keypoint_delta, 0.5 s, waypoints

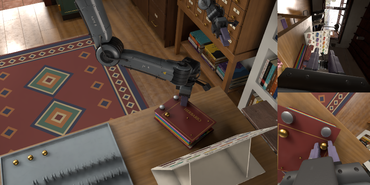R 194 1006 876, 0 100 -1, 30 1 95, 25. L 407 855 1124, 9 8 -99, -9 -99 -9, 29. Base. Camera 1081, -1 73 68, 100 2 0

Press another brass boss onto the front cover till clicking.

R496490498497500492503500508 L500501500501499500501499500 B500500500
